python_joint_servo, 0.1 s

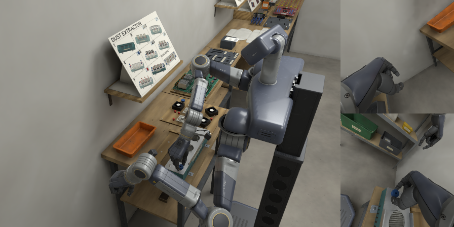R joints -5 94 -111 98 66 -37 44, 310 183 75, -3 1 -100, 26 97 0, 11, tips 15 27 124, 15 61 126, 7 45 63, -10 43 56, -22 41 51. L joints 93 59 -61 101 65 -84 -7, 418 465 153, -1 0 -100, -100 1 1, 11, tips 15 -29 125, 15 -65 126, 7 -44 74, -10 -40 66, -21 -39 60. Torso joints 551. Base. Camera -69 1030 1064, 36 -72 -59, -90 -45 -1
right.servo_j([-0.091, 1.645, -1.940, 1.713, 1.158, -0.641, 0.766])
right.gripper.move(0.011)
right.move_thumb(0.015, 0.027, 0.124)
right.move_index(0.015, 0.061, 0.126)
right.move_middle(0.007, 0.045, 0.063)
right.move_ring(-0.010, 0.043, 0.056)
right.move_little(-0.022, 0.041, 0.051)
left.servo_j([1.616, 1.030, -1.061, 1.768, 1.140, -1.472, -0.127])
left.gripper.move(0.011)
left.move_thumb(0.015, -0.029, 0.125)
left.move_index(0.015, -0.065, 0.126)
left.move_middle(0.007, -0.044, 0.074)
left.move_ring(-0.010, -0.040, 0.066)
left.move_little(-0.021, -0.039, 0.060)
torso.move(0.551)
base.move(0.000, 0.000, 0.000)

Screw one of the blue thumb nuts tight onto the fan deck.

right.servo_j([-0.095, 1.626, -1.939, 1.715, 1.113, -0.660, 0.816])
right.gripper.move(0.000)
right.move_thumb(0.018, 0.042, 0.120)
right.move_index(0.018, 0.047, 0.121)
right.move_little(-0.021, 0.041, 0.051)
left.gripper.move(0.010)
left.move_thumb(0.016, -0.029, 0.124)
